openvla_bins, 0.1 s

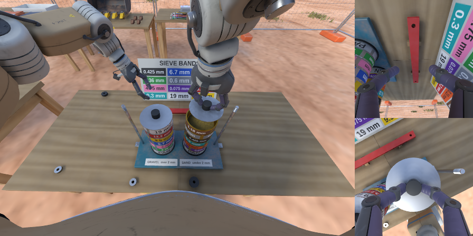R 90 -41 358, 15 38 91, 86 41 -31, 21, tips 0 -20 145, 0 18 146. L -139 -126 567, 44 54 71, 2 -80 60, 53, tips 0 35 146, 0 -34 147. Base. Camera 545, 0 -59 -80

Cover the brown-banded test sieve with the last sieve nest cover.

127 131 126 128 128 128 13 128 128 128 128 128 128 128 128 128 128 128 128 106 128 128 128 128 128 128 128 128 128
